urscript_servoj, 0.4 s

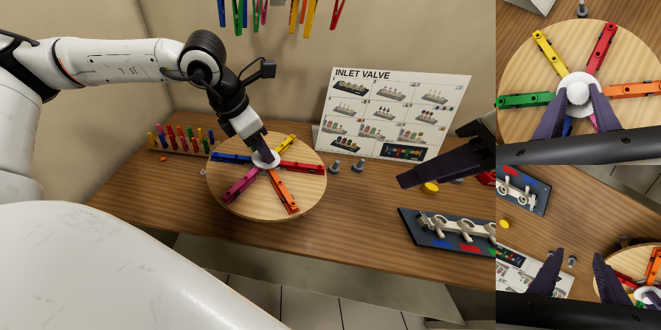R joints 135 43 -106 118 107 -77 37, 432 -138 234, 36 10 -93, -55 83 -12, 50. L joints 111 58 -99 124 -88 66 28, 457 152 147, 37 -30 -88, -64 -77 0, 37. Torso joints 323. Base. Head 28 46. Camera 141 38 444, 61 33 -72, 47 -88 0
servoj([2.3570, 0.7584, -1.8484, 2.0613, 1.8761, -1.3516, 0.6460]) # right
rq_move(156) # right
servoj([1.9450, 1.0153, -1.7252, 2.1642, -1.5429, 1.1561, 0.4860]) # left
rq_move(181) # left
set_torso([0.323])
set_base([0.000, 0.000, 0.0000])
set_head([0.4895, 0.8013])

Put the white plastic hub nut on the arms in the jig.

servoj([2.3573, 0.7580, -1.8480, 2.0605, 1.8767, -1.3522, 0.6456]) # right
servoj([1.9431, 1.0121, -1.7284, 2.1641, -1.5453, 1.1574, 0.4871]) # left
rq_move(156) # left
